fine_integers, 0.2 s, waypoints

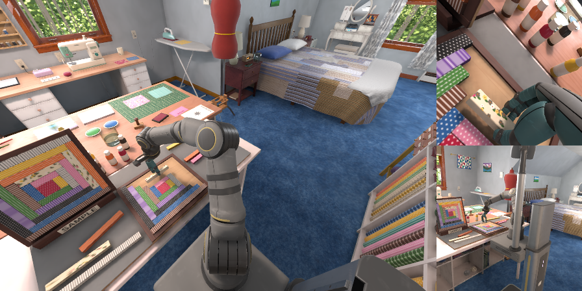R 509 -39 60, -40 0 -91, 91 0 -40, 18, tips 13 24 104, 20 55 105, 6 55 105. Base. Camera -4 99 669, 49 -52 -70, -73 -69 0
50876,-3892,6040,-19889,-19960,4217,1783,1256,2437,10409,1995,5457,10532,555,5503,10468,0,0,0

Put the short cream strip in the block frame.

50795,-4068,5208,-19857,-20069,4203,333,1349,3418,10171,1914,4877,10383,532,5160,10340,-2,14,0
